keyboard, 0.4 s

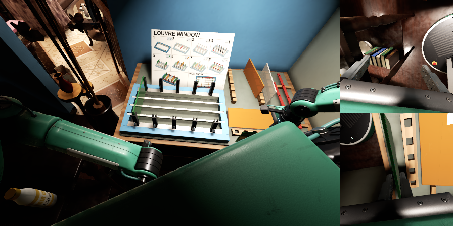R 421 602 307, 0 100 0, 8 0 100, 16. L -160 622 125, -48 87 -3, 82 44 -36, 110. Base. Head -24 55. Camera 713, 0 83 56, 100 0 0

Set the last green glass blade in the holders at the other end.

R> d2 f22
